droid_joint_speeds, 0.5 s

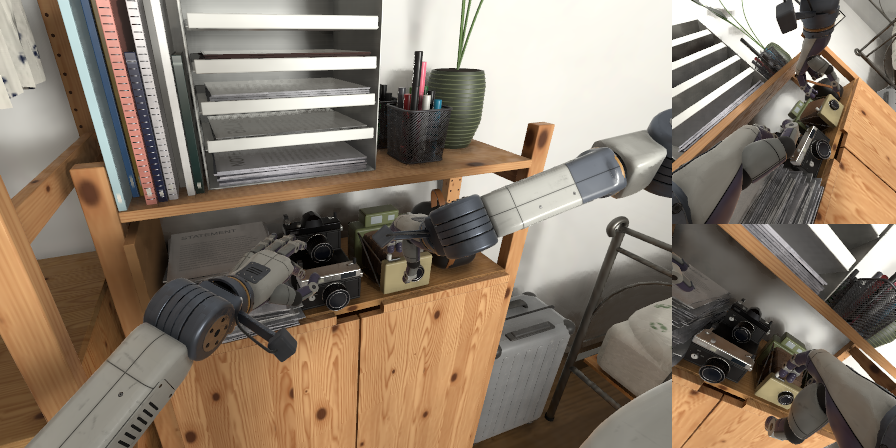R joints 114 24 -108 115 -129 84 -74, 571 -45 145, 32 -4 -95, 94 -14 32, 58, tips 15 10 124, 24 83 125, 6 83 125, -10 40 66, -21 39 59. L joints 41 64 -33 124 65 -40 3, 548 185 139, 50 -26 -83, -55 64 -54, 17, tips 60 -84 79, 23 -93 128, 4 -139 114, -17 -141 102, -39 -124 84. Torso joints 639. Base. Camera 50 266 520, 85 -29 -45, -33 -94 0

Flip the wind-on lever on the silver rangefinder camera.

[0.02, 0.03, 0.01, 0.07, 0.01, 0.03, 0.03, 0.39, 0.000, 0.000, 0.000, 0.000, 0.000, 0.000, 0.000, 0.000, 0.000, 0.000, 0.000, 0.000, 0.000, 0.000, 0.000, -0.02, 0.03, 0.01, 0.04, -0.01, 0.01, 0.03, 0.82, 0.000, 0.000, 0.000, 0.000, 0.000, 0.000, 0.000, 0.000, 0.000, 0.000, 0.000, 0.000, 0.000, 0.000, 0.000, 0.000, 0.000, 0.000, 0.000]
